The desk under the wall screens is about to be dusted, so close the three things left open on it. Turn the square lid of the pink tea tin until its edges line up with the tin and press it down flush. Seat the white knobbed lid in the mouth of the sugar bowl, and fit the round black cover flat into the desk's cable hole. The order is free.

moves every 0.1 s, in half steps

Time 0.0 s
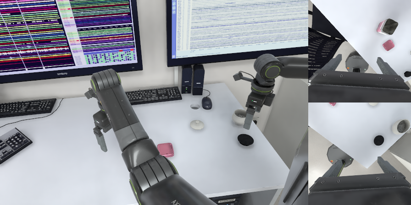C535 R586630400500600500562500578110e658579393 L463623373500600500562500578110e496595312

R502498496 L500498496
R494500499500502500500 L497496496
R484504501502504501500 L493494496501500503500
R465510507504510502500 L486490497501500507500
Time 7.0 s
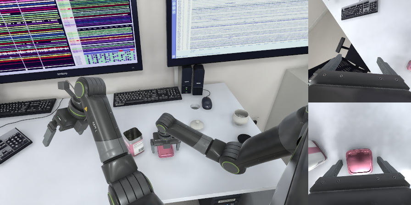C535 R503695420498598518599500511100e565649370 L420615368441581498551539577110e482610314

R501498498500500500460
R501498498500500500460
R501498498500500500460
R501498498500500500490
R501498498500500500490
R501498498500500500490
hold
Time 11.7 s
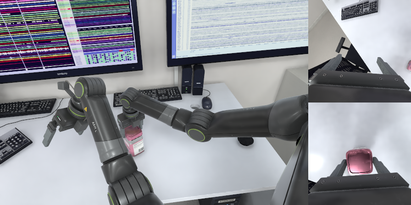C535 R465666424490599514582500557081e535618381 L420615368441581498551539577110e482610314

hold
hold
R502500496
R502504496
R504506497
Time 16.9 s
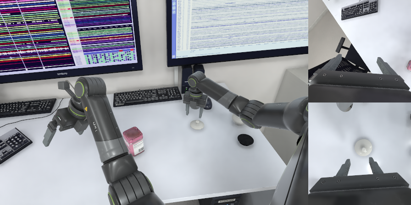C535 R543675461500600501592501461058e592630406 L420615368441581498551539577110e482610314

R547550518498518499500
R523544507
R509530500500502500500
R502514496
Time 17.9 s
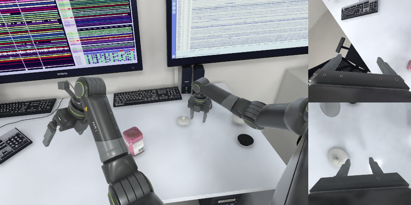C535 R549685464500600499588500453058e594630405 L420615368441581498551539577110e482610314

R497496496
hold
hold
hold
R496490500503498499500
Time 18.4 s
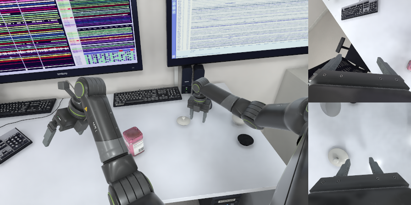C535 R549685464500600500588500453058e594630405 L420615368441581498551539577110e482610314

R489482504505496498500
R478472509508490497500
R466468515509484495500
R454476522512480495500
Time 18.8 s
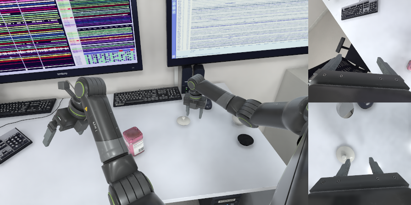C535 R544680466502600504592500460058e589629406 L421615368441581498551539577110e482610314

R447488527516478495500
R449506526515480496500
R458518522513482497500
R471518513508488497500
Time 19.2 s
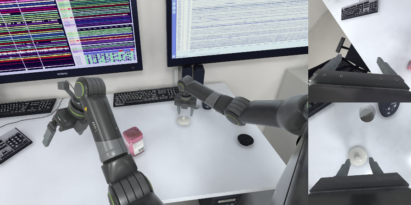C535 R532682473504599515597500476058e577625406 L420615368441581498551539577110e482610314

R484512505505492498500
R495504502
R500500496
hold
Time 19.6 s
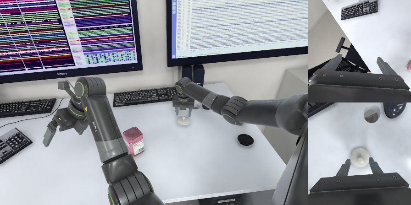C535 R531684474504598517598500478058e573624406 L420615368441581498551539577110e482610314

hold
hold
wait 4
R504504497
R504510497
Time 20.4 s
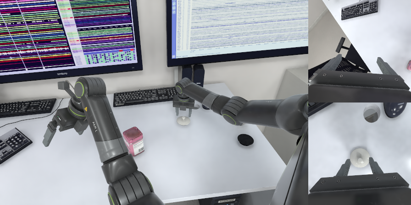C535 R531685474504598517598500478058e573624406 L420615368441581498551539577110e482610314

R504516497
R504520495
R503516495
R502510496
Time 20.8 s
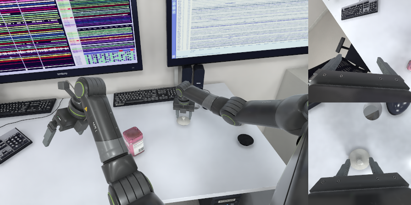C535 R531689474504598517598500478058e572624405 L420615368441581498551539577110e482610314

R502504496
hold
hold
R502494496500502500460
R502496496500502500460
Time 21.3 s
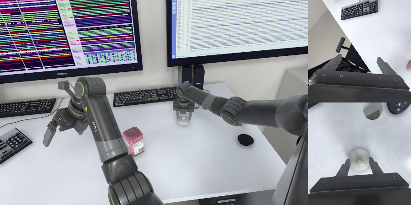C535 R531690474504598517597500477058e572624405 L420615368441581498551539577110e482610314

R500496496500500500460
R501496494500500500460
R503496495500500500464
hold
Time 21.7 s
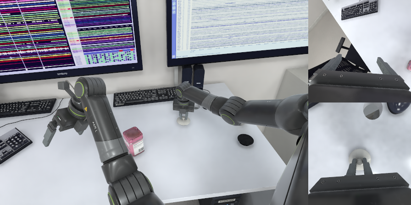C535 R531690474504599517597500477019e572624405 L420615368441581498551539577110e482610314

R502496496
hold
hold
hold
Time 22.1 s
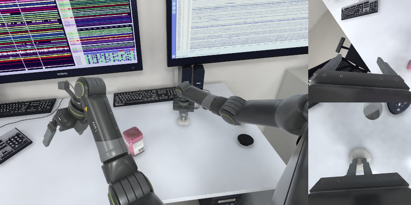C535 R531690474504599517597500477018e571624405 L420615368441581498551539577110e482610314

R503484495
R507468495502502501500
R527448495502510501500
R551436492500518500500
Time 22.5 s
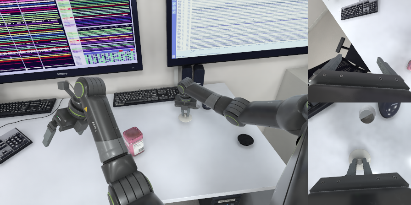C535 R535682474505598517596500472018e576626406 L420615368441581498551539577110e482610314

R571432491500526500500
R588438490500532500500
R599452489498536499500
R605464489498536499500
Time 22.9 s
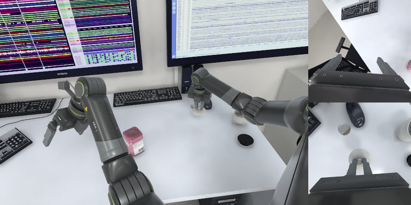C535 R554671472509598516587500450018e595627408 L421615368441581498551539577110e482610314

R610474489500534500500
R611482488500534500500
R611484488500534500500
R610482489500532500500
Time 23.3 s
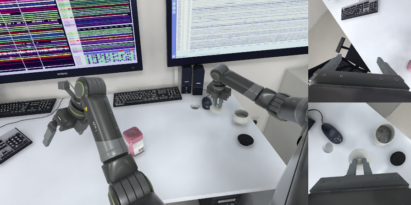C535 R579667470512598513571501430018e617623408 L421615368441581498551539577110e482610314

R610482489499532502500
R608484489499534502500
R601484490500532500500
R589484490500526500500
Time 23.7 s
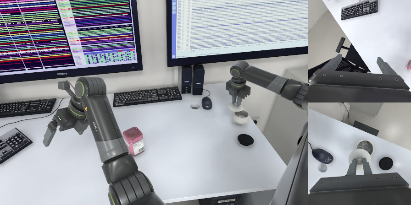C535 R601664469515598510552501415018e638612406 L421615368441581498551539577110e482610314

R564488492500518500500
R539492493500512500500
R518496495
R506496496
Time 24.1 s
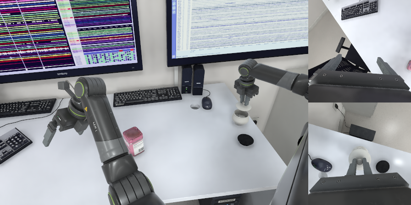C535 R609663468515599508546501411018e646605405 L420615368441581498551539577110e482610314

R502496496501500498500
hold
hold
hold
hold
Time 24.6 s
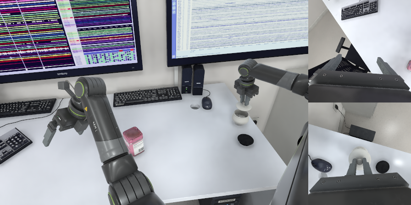C535 R609663468516598509546501411018e646605405 L420615368441581498551539577110e482610314

R501508498
R501520498499500502500
R500530496
R499534497
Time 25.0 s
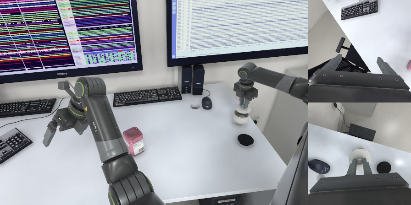C535 R609669468515599508546500411018e645608404 L420615368441581498551539577110e482610314

R499530497
R501520498
R502510496
hold
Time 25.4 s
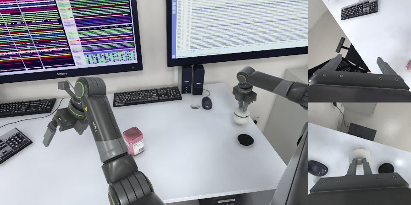C535 R609673468515599508546500411018e643612403 L420615368441581498551539577110e482610314

hold
hold
R502498496500502500500
R502504496498502499500
R501508498
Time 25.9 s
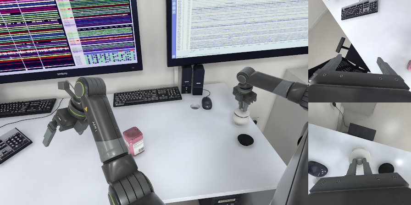C535 R609674468515599507545500411018e643613403 L420615368441581498551539577110e482610314

R501508498
R499506497
R500506496
R502504496
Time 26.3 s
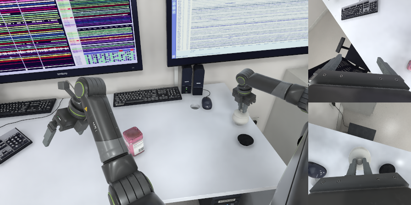C535 R609675468515599507545500411018e642614403 L420615368441581498551539577110e482610314

hold
hold
hold
hold
R502500496500500500519
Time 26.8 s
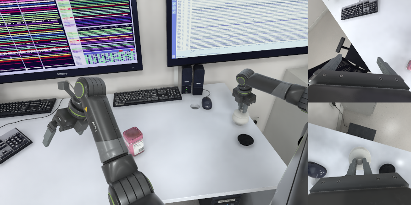C535 R609675468515599508545500411018e642615403 L420615367441581498551539577110e482610314

R502496496
R502486496
R500474496
R498460486497502505500
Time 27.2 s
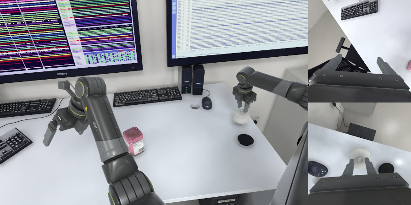C535 R609672468515599507545500411037e643613404 L421615368441581498551539577110e482610314

R498456472496502512508
R494466457493504519500
R492484445489506528514
R491504437487506531500
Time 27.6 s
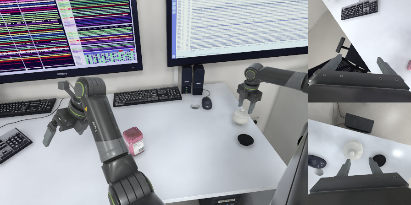C535 R607667460502600502542501409056e652601402 L420615368441581498551539577110e482610314

R491518437487506531515
R490522439487508531500
R488522438487508531515
R489522437487506531500
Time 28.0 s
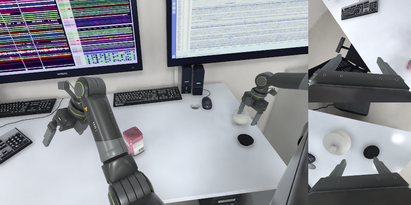C535 R604672445476597491537501407085e661594397 L420615368441581498551539577110e482610314

R491522437487506531514
R492524443487506531500
R492526449488506530503
R493534461492504521500
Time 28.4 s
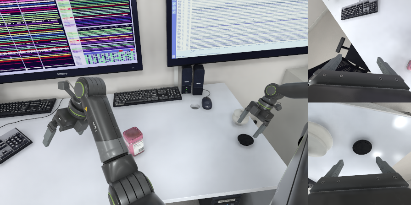C535 R603678435456589485533500406101e666594391 L420615368441581498551539577110e482610314

R496540471496502512500
R499534484497500505500
R502524492499500502500
R502512496
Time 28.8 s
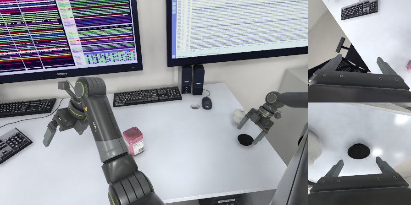C535 R602685431451586483532500405101e666604387 L420615368441581498551539577110e482610314

hold
R499498497
hold
hold
hold
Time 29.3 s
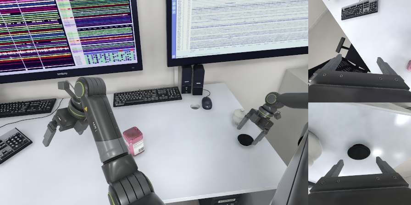C535 R602686431451586483532500405101e666604387 L420615368441581498551539577110e482610314

R501508498
R503518499
R501522498
R501518498
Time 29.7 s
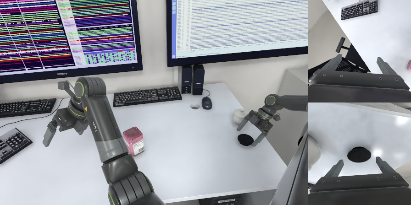C535 R602689431451586483532500405101e665609386 L420615368441581498551539577110e482610314

R501510498
R502502496
hold
R500498496502500501460
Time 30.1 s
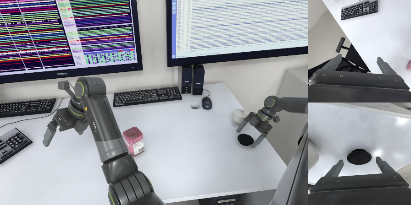C535 R602691431451586483532500405101e665610385 L420615368441581498551539577110e482610314

R501498498502500501460
R501498498500500500460
hold
hold
